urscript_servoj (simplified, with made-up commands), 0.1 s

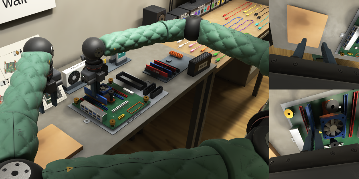R joints 87 20 -87 93 -93 92 76, 788 74 72, 0 0 -100, -6 -100 0, 5. L joints 106 57 -100 106 -81 91 -136, 758 337 175, 0 0 -100, -6 -100 1, 42. Torso joints 623. Camera 50 830 823, 48 -67 -57, -80 -60 3
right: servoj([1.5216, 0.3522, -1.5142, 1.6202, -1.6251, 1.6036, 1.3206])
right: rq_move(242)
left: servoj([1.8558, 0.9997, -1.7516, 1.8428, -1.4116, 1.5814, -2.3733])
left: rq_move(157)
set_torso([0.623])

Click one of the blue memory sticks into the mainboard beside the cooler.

right: servoj([1.5163, 0.3525, -1.5176, 1.6207, -1.6298, 1.5998, 1.3294])
right: rq_move(255)
